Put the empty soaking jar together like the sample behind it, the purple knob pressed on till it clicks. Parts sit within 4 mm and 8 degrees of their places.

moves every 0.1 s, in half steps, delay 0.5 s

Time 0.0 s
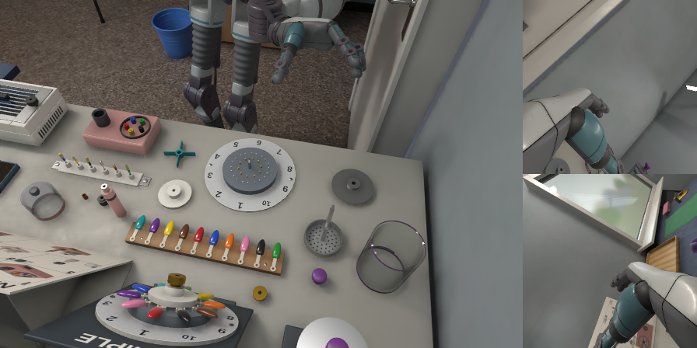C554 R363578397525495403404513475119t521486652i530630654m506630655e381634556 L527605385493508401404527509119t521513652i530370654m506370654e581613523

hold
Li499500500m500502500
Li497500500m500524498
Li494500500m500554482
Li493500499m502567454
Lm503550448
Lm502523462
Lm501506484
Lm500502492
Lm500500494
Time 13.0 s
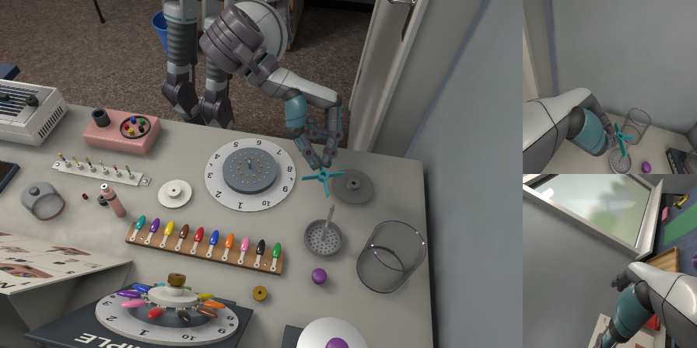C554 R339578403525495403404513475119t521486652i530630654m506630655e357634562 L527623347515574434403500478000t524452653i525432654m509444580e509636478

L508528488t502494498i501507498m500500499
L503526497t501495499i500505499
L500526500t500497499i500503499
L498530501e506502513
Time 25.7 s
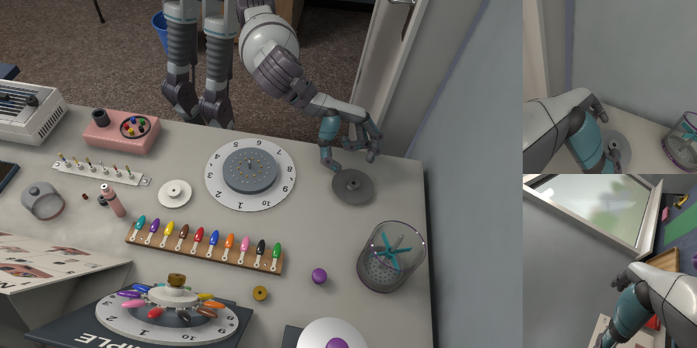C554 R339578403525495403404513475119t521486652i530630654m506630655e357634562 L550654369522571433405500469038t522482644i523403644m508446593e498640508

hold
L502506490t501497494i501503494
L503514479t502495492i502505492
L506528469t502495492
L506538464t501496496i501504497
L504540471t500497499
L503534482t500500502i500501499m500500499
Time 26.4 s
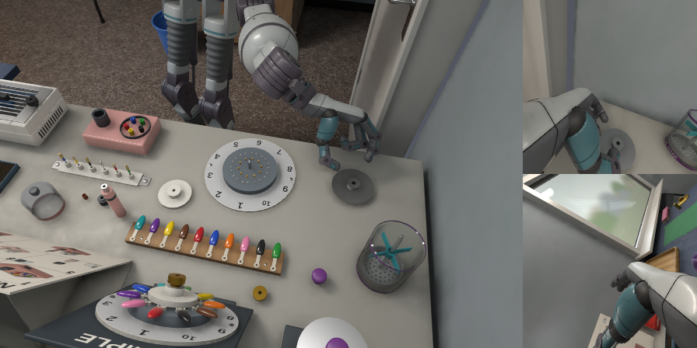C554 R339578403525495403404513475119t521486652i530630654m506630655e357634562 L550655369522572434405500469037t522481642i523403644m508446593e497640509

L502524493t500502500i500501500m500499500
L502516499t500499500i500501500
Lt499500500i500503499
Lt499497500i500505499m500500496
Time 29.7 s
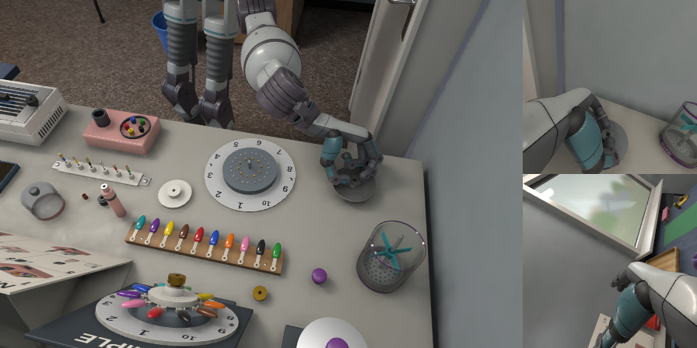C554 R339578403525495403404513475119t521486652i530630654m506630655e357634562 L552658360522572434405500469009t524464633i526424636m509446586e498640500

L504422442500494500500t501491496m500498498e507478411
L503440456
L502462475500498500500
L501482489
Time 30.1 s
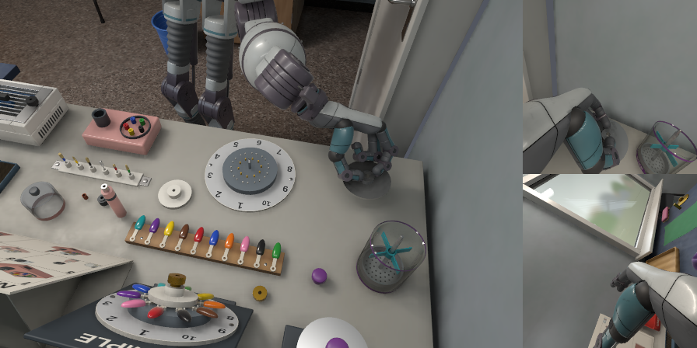C554 R339578403525495403404513475119t521486652i530630654m506630655e357634562 L553637346524571434406500465009t524464634i527424636m509446581e499638477

L500494497
hold
hold
hold
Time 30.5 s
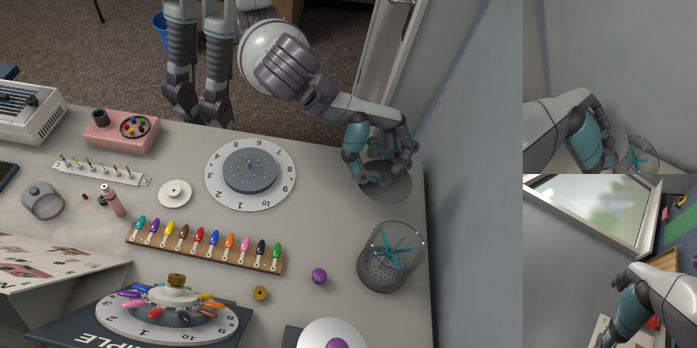C554 R339578403525495403404513475119t521486652i530630654m506630655e357634562 L554624336527572435408500462010t524464634i526424636m509444579e500634464

L501500486
L503500469
L506498451
L509500438
L510500430
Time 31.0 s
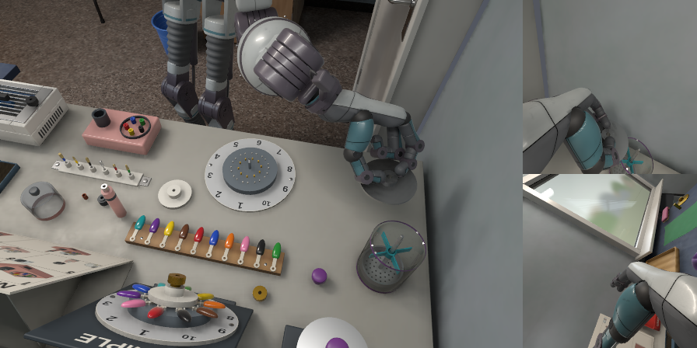C554 R339578403525495403404513475119t521486652i530630654m506630655e357634562 L554621335527572435408500462010t524464634i526424636m509444579e500634462

L509506433
L508514447
L506524464
L503530482
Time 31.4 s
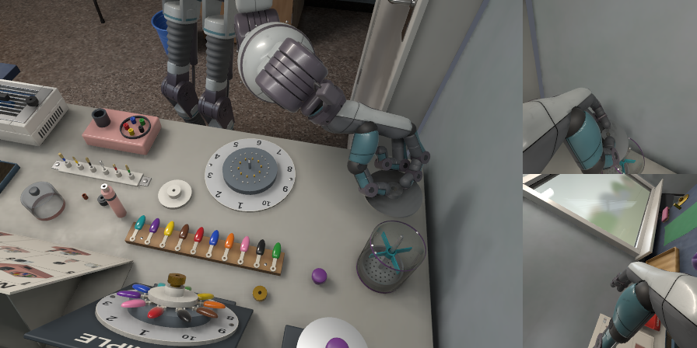C554 R339578403525495403404513475119t521486652i530630654m506630655e357634562 L555621327527572436408500461010t524464634i526424636m509444579e500632457

L501530494
L500530500e506504511
L501530502
L501526502
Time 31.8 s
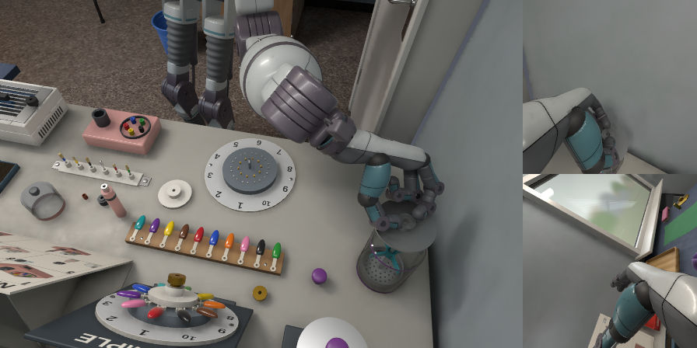C554 R339578403525495403404513475119t521486652i530630654m506630655e357634562 L557625313527572436408500461010t524464634i526424636m509444579e500626444

L500524500
L502514499
L503504497
L502500496
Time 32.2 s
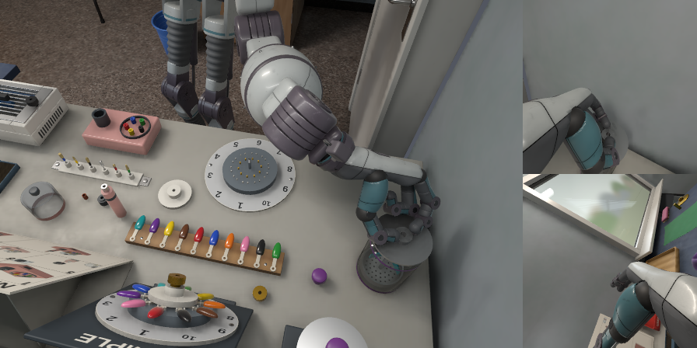C554 R339578403525495403404513475119t521486652i530630654m506630655e357634562 L558630312527572436408500461010t524464634i526424636m509444579e501626445

L497500497
L494502499
L493502504
L497500505
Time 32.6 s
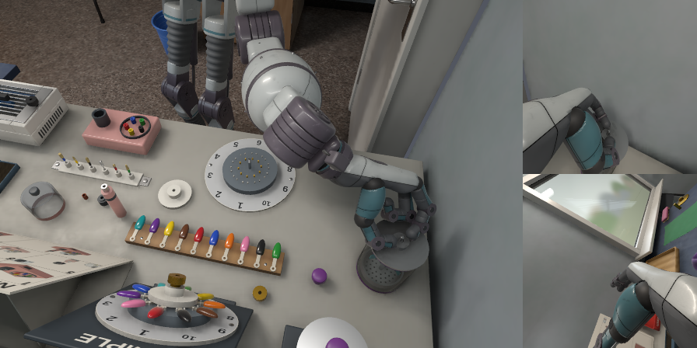C554 R339578403525495403404513475119t521486652i530630654m506630655e357634562 L558635312527572435408500461010t524464634i526424636m509444579e501627446

L501500507
L504500505
L507502502
L506500498
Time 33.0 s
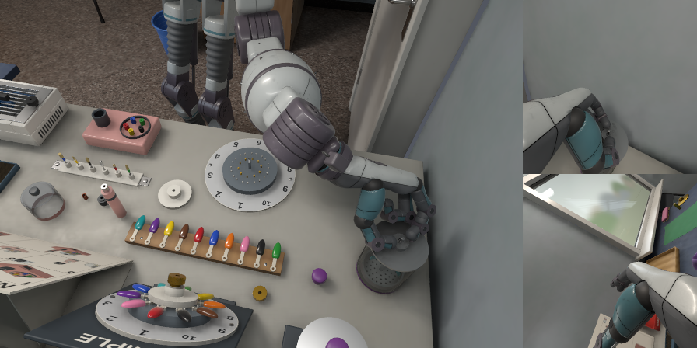C554 R339578403525495403404513475119t521486652i530630654m506630655e357634562 L557635312527571435408500461010t524464634i526424636m509444579e500627447

L503500495
L502504496
L499506498
L498506501
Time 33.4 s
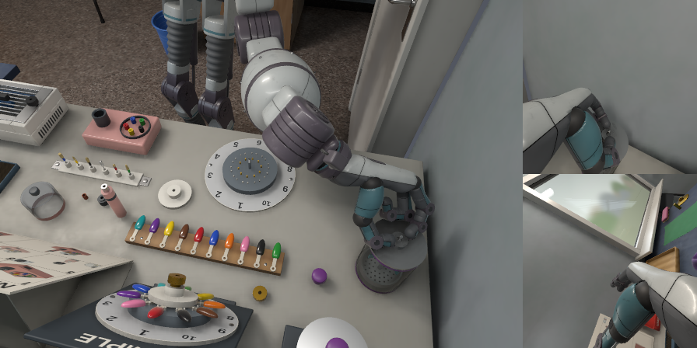C554 R339578403525495403404513475119t521486652i530630654m506630655e357634562 L558635313527571435408500462010t524464634i526424636m509444579e500627447

hold
hold
hold
L499504498t500496498i501504498
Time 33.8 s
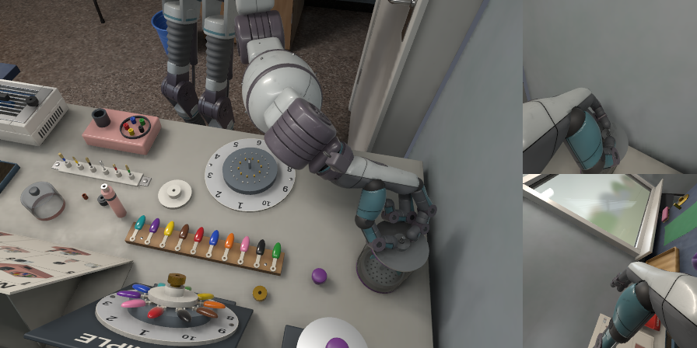C554 R339578403525495403404513475119t521486652i530630654m506630655e357634562 L558635312527571435408500461010t525464633i526424636m509444579e501627447

L499500498t499500500i500501500
Lt500501500i500499500
hold
L500492500t500502500i500498500
L500482500t500502500i500498500
L500470500t500505500i499493500m500501504
L500466500t500507500i499491499m500502509
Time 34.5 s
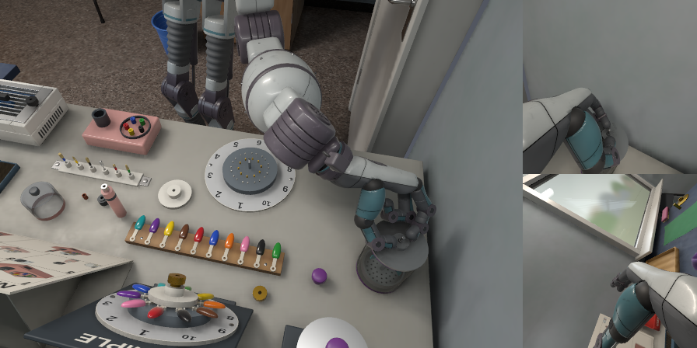C554 R339578403525495403404513475119t521486652i530630654m506630655e357634562 L558635312527572435408500461010t525464633i526424636m509444579e501627447

L500468500t500504500m500502509
L500478500t500501500m500501509
L500488500i500499500m500500506
hold
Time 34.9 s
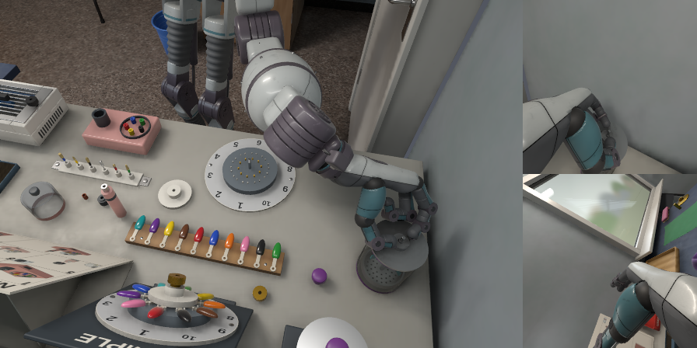C554 R339578403525495403404513475119t521486652i530630654m506630655e357634562 L558633312527571435408500462014t525467633i526422636m509444579e500627446

hold
Lm500500501
hold
Lt500502505i499496507
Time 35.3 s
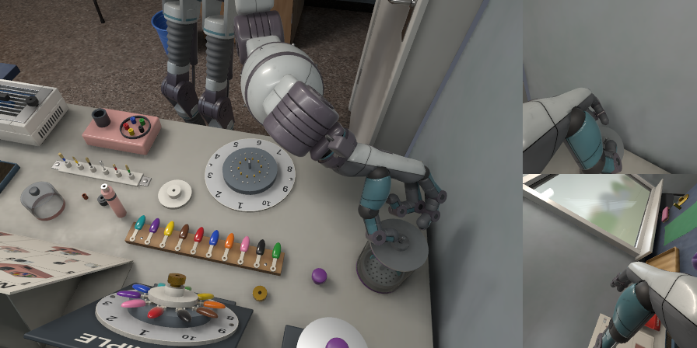C554 R339578403525495403404513475119t521486652i530630654m506630655e357634562 L558627312527571435408500462022t525472633i525413635m509446588e500626445

Lt500513515i497483516
Lt501530520i496467518
Lt498536514i498468511
Lt497529504i499476501
hold
Lt498507498i500495499
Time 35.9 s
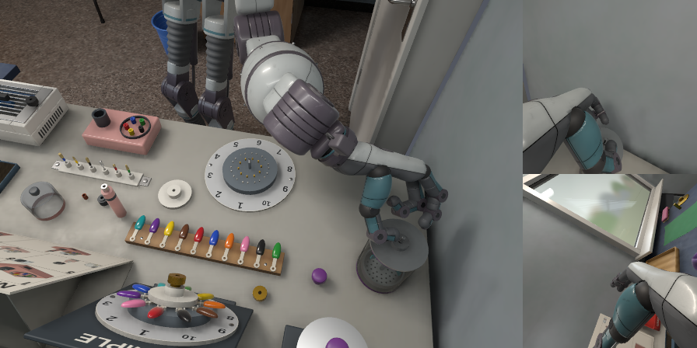C554 R339578403525495403404513475119t521486652i530630654m506630655e357634562 L558627312527571435408500462024t525472636i525410639m509446593e500626445

Lt499503499
hold
L500500503t500494502i500502501
L497498515500502500500t500490501i500503501
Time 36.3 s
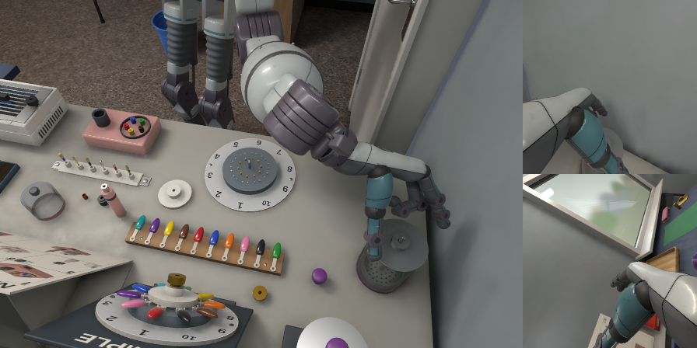C554 R339578403525495403404513475119t521486652i530630654m506630655e357634562 L558627312527571435408500462082t522511653i521372653m509446593e500626445

L495498532500504500500t500487501i500506501e510516534
L488500561499506498500t500488500i500509501e511528564
L479506585499510498500t500489500i500511501
L467520589500512500500t500490500i500510500
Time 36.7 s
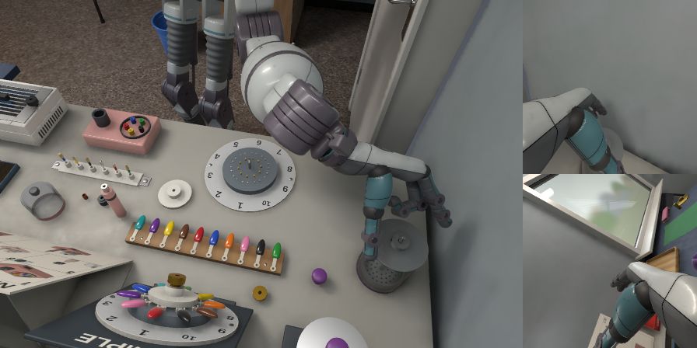C554 R339578403525495403404513475119t521486652i530630654m506630655e357634562 L558627312527571435408500462084t521513652i521372653m509446593e500626445

L458536578500512500500t500489500i500511500
L447556549500512500500t500489500i500510500
L440568518499512498500t500489500i500510500
L435568484497512500500t500491500i500511500
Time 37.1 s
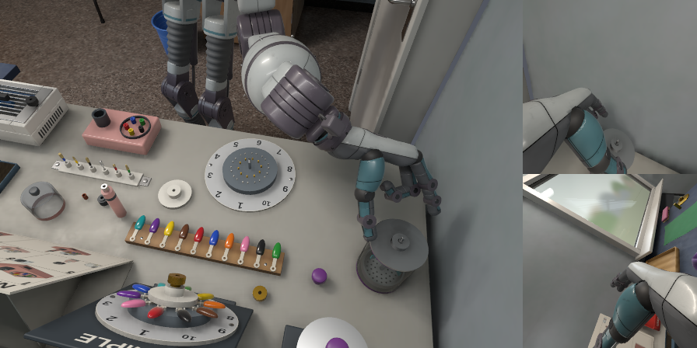C554 R339578403525495403404513475119t521486652i530630654m506630655e357634562 L555627324524571434406500466063t522497653i522382655m509446593e502632457

L430566459498514501500t500498500i500511500
L433556441500514500500t500499500i500504500
L442546436500512500500t500498500i500504500
L460528448498510501500i500503500
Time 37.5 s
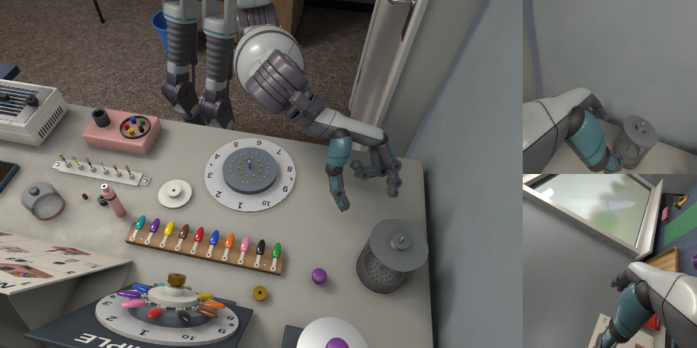C554 R339578403525495403404513475119t521486652i530630654m506630655e357634562 L546636336519571432404500474046t522486653i522394655m509446593e499636472

L475514466t500501500i500502500
L487506485t500501500
L496500495500502500500t500499500
hold
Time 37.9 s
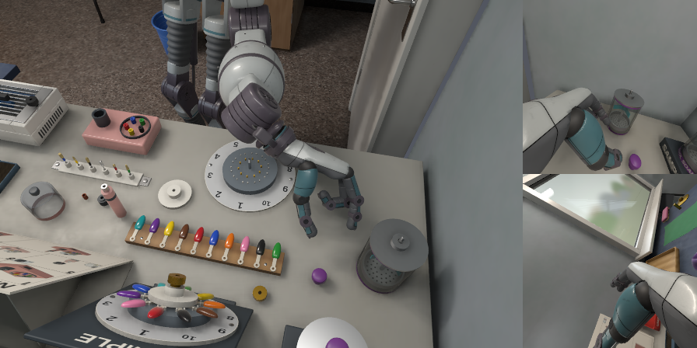C554 R339578403525495403404513475119t521486652i530630654m506630655e357634562 L530650324512570430401501484036t522481653i522404655m509446593e493637471

hold
hold
L501506486t500498500i500503500
L501514470t500495500i501505500
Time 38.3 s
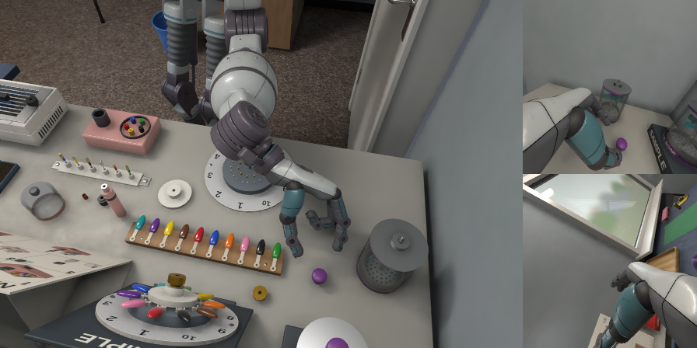C554 R339578403525495403404513475119t521486652i530630654m506630655e357634562 L526652320510570429401500486034t521480653i522406655m509446593e492636468

L501526457
L503536456t500499500i500502500e506488464
L503534469t500495499i500506499m500500499
L503526487t500498500i500501500m500500501
L499512498t500496499i500505499m500500499
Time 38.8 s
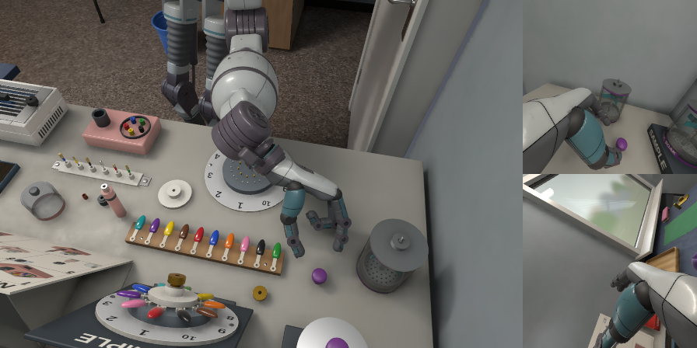C554 R339578403525495403404513475119t521486652i530630654m506630655e357634562 L527652319510570429401500487032t521478653i522406655m509446593e493636467

Lt500501500i500498500m500500501
hold
hold
L500502500
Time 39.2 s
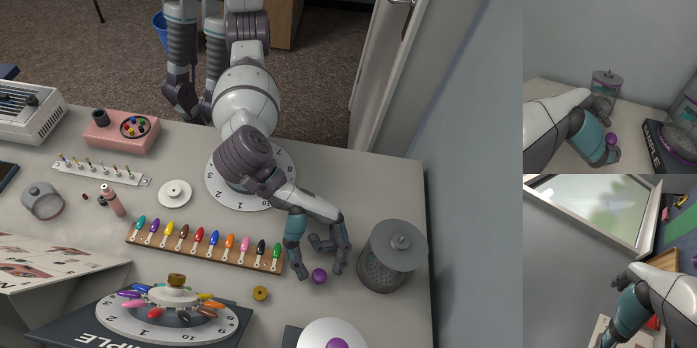C554 R339578403525495403404514475119t521486652i530630654m506630655e357634562 L527659311510570429401500487026t522474653i522411655m509446592e493633460

hold
hold
hold
Lt500497500i500502500
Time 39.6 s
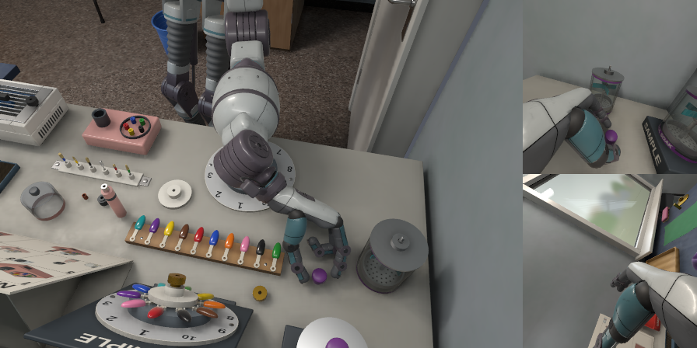C554 R339578403525495403404513475119t521486652i530630654m506630655e357634562 L527660310510570429401500487023t522473653i522412654m509446593e493633460

L499502498t500496500i500504500
hold
Lt499496500i500504500
Li500504500
Lt500497500
Lt500497500i500504500
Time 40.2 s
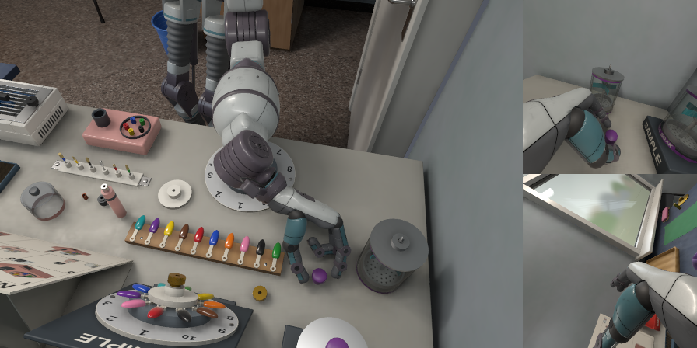C554 R339578403525495403404513475119t521486652i530630654m506630655e357634562 L527661310510570429401500487022t522472653i522412654m509446593e493633460

Lt500497500i500504500
Lt500497500i500504500
Lt500501500i500499500
Lt501494499i501506499m500500498
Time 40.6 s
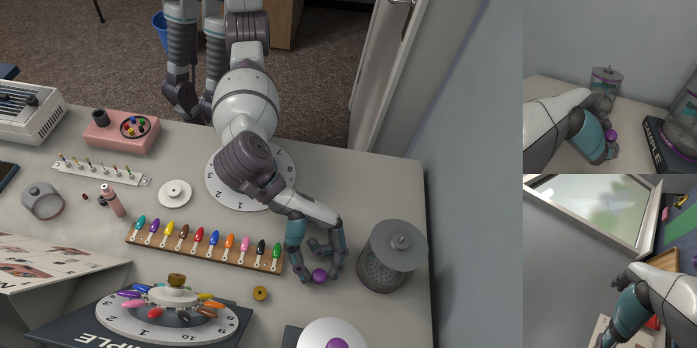C554 R339578403525495403404513475119t521486652i530630654m506630655e357634562 L527661310510570429401500487015t521467653i523417655m509446593e493633460

Lt501487496i502513496m500501496
L500498500t502482495i503518494
L500488500m500500496
L500476503t502482495i503517495m500500496
L499456514500496500500m500500496
L497442528500490500500m500500496
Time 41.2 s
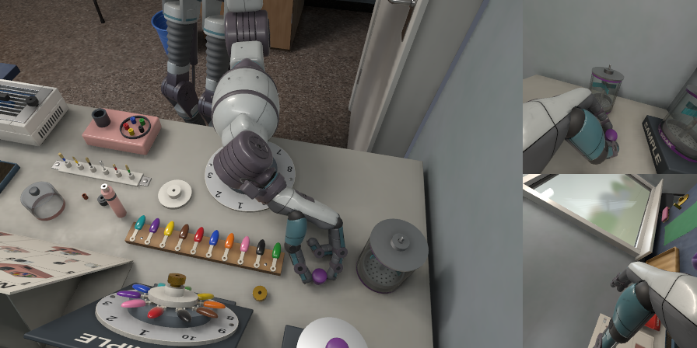C554 R339578403525495403404513475119t521486652i530630654m506630655e357634562 L527661310510570429401500487011t521465653i523421655m509446592e493633460

L497430544500486500500m500500496
L500424554500486500500e492506519
L509420558500486500500m500500496e530504517
L520420553500484500500e535502510
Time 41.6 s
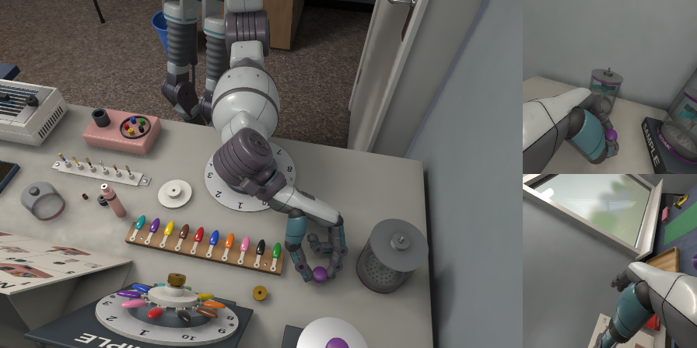C554 R339578403525495403404513475119t521486652i530630654m506630655e357634562 L527658310510570429401500487010t521464653i524422654m509446588e493633460

L534424542500484500500e520498496
L546422527500486500500m500498498
L553430508502486499500
L555444494502488499500
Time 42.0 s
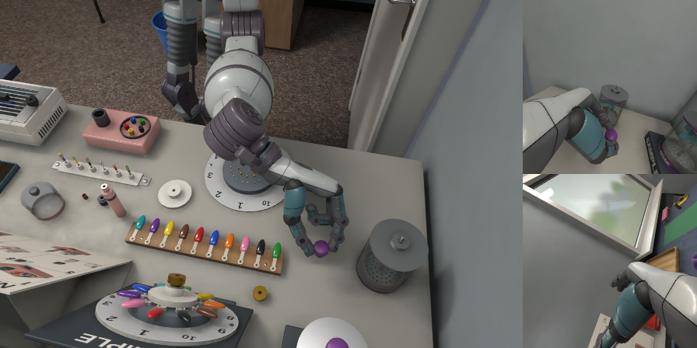C554 R339578403525495403404514475119t521486652i530630654m506630655e357634562 L527642321516570430403500478009t521464653i524422654m509446583e493635464

L545462486500490500500
L530478489500494500500e489490470
L513490494500496500500
hold
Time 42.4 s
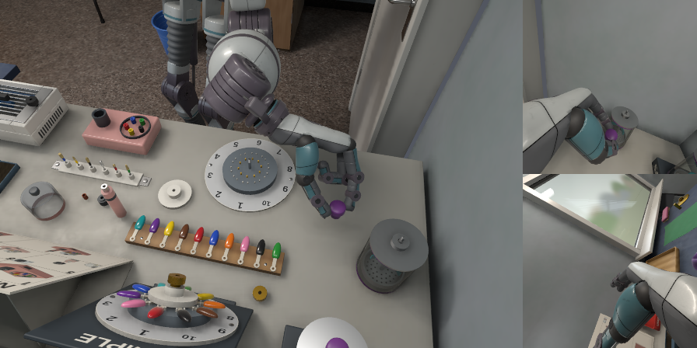C554 R339578403525495403404513475119t521486652i530630654m506630655e357634562 L535625329523569432405500467010t521464653i524422654m509445579e496634461

hold
L500500500
hold
hold
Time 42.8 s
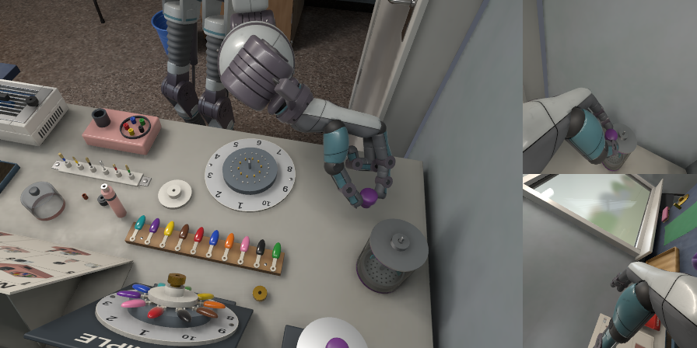C554 R339578403525495403404513475119t521486652i530630654m506630655e357634562 L543618326527570434408500462010t521464653i524422654m509444579e495631455

L500500500
hold
L502500499
L511500491
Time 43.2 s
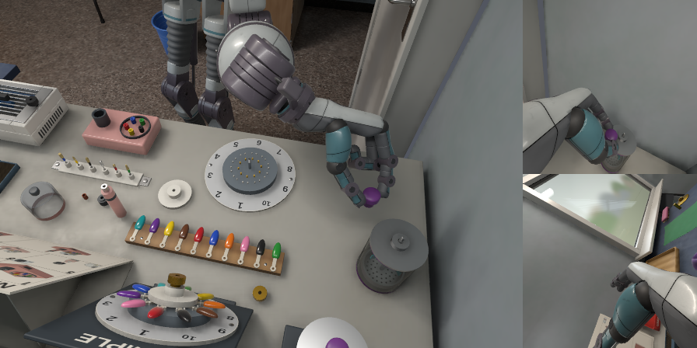C554 R339578403525495403404513475119t521486652i530630654m506630655e357634562 L543618326528570434408500461010t521464653i524422654m509444579e495631455

L520500481
L533500468
L542500460t503482495
L545506458
L541514461
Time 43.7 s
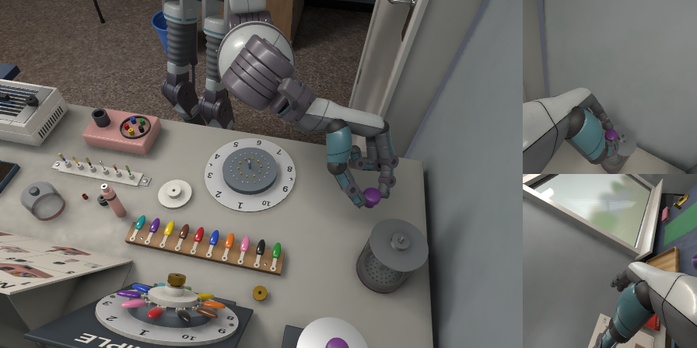C554 R339578403525495403404513475119t521486652i530630654m506630655e357634562 L544618326528570434408500461010t521464653i524422654m509444579e496631454

L527522476
L514526489
L505524496
L500520500
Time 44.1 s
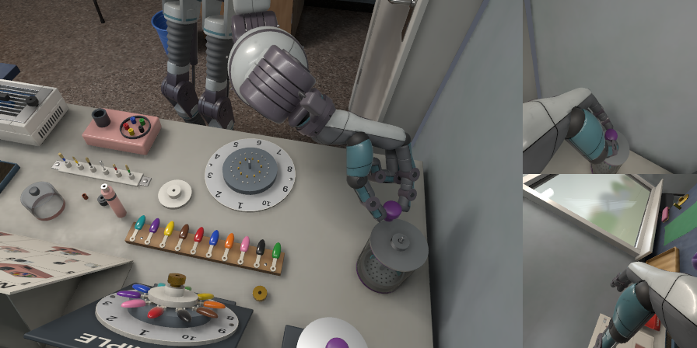C554 R339578403525495403404513475119t521486652i530630654m506630655e357634562 L552618318528570434408500461010t522464653i524422654m509444579e499628448

L498518501
L500518500
L500512500
hold
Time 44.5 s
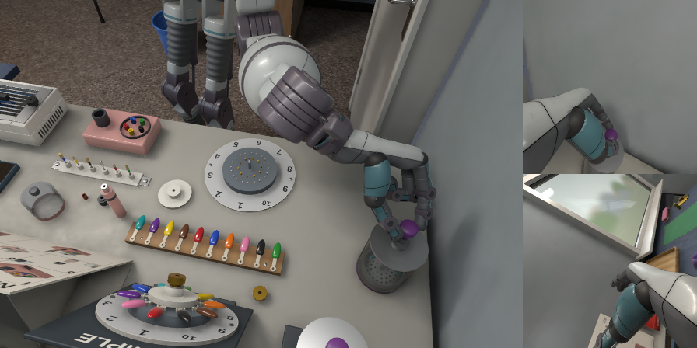C554 R339578403525495403404513475119t521486652i530630654m506630655e357634562 L556623314528570434408500461010t522464653i524422654m509444579e501627446

hold
hold
L500504500t504478493i503521493
L499510498t506464486i506534485m500500501e507500502
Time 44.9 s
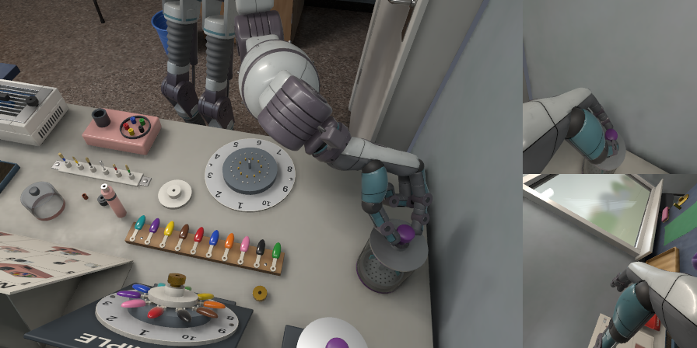C554 R339578403525495403404513475119t521486652i530630654m506630655e357634562 L556627314528570434408500461010t522464653i524422654m509444579e500627447

L499518498t506457481i507541480
L499526498
L500534497t505457481i509542480
L501540494t503457481i508542479m500500499
hold
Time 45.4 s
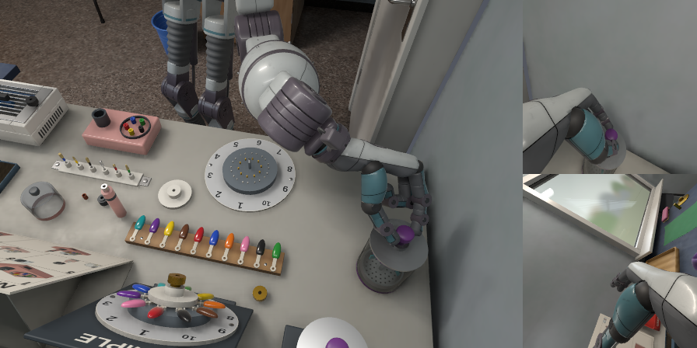C554 R339578403525495403404513475119t521486652i530630654m506630655e357634562 L556627314528570434408500461010t523463652i524422654m509444579e500627447

hold
L501524494
L499510496
L499492496
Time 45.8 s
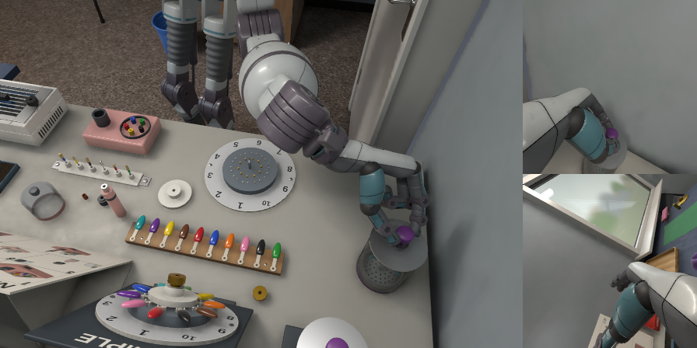C554 R338578404525495403404514475119t521486652i530630654m506630655e357634562 L556628314529568433408500461009t525462652i524422654m509444580e501628448

L497476497
L499466498
L500466500
L500482503
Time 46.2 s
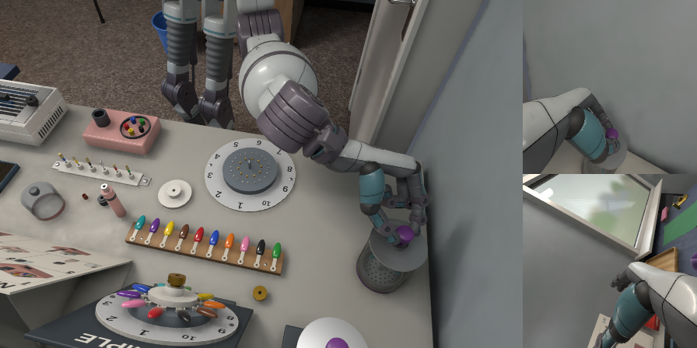C554 R339579404525495403404514475119t521486652i530630654m506630655e357634563 L556628314528569433408501461009t525463652i524422654m509444579e501628448

L500492500
L500500500
hold
hold
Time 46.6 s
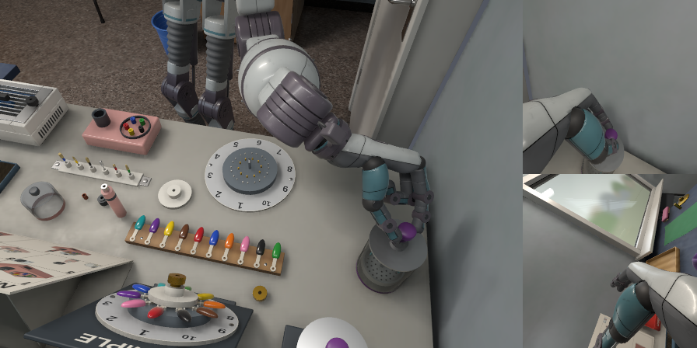C554 R339578403525495403404513475119t521486652i530630654m506630655e357634562 L556623314528570434408500461009t522463652i523422654m509444579e501627446

Lt506457480
hold
hold
hold
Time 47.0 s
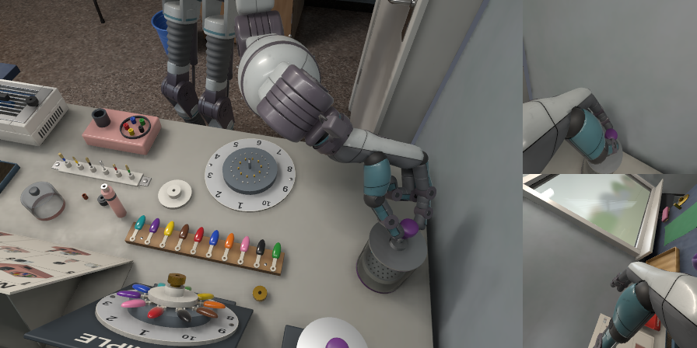C554 R339578403525495403404513475119t521486652i530630654m506630655e357634562 L556622314528570434408500461009t522463652i523422654m509444579e501627446

L500506500t506462484i507537483
L500514500t506468488i506531487
L500520500t505473491i505527490
L500520500t504475492i504524492
L500520500t504477493i504522493
L500516500t504478493i503520493e508502506
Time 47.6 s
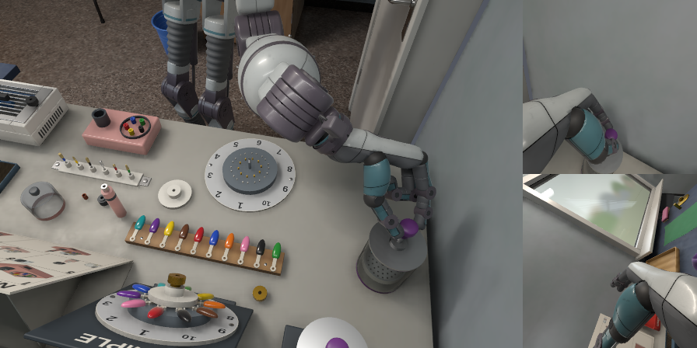C554 R339578403525495403404513475119t521486652i530630654m506630655e357634562 L556622314528570434408500461009t522463652i523422654m509444579e501627446

L500510500t504480494i503520494
Li502519494
Lt503481494i502518494
hold
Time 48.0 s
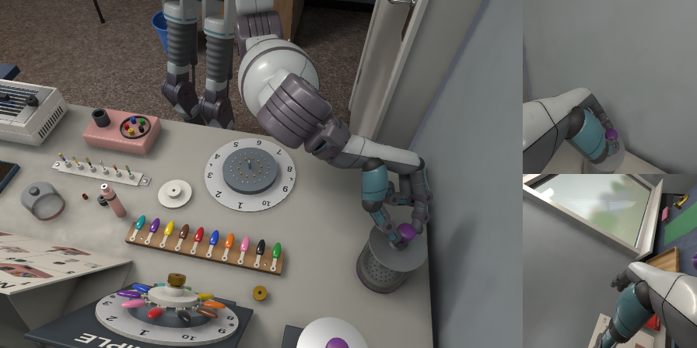C554 R339578403525495403404513475119t521486652i530630654m506630655e357634562 L556626314528570434408500461010t523463653i524422654m509444579e500627447

Lt503486496i502513496
Lt501495499i501505499
L500498500t500501500i500499500
hold
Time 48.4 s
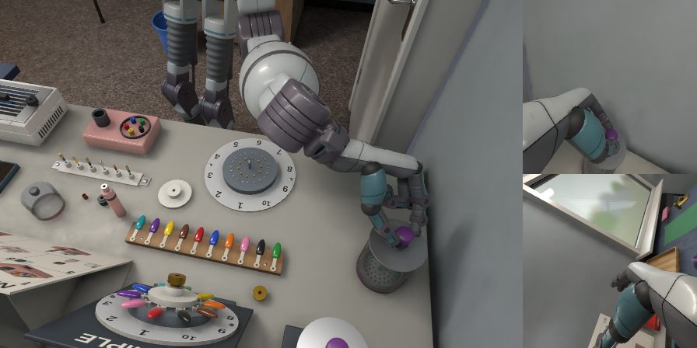C554 R339578403525495403404513475119t521486652i530630654m506630655e357634562 L556627314528570434408500461010t523463653i523422654m509444579e501627448

Li500499500
Lt501501500
L500498500t501503500i500498500
L498488501t500507500i499493500m500501504
L500476503t498510500i498489500m500500507
L499464506t498511500i498488500m500499509
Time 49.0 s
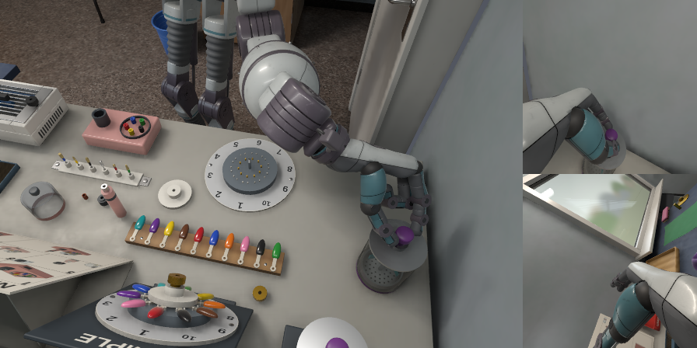C554 R339578403525495403404513475119t521486652i530630654m506630655e357634562 L556627314528570434408500461013t523465653i523419655m509444579e501627447

L496458514t499511500i499489500m500500508
L485462535m500501506
L477472560t500504500m500501505
L470484579
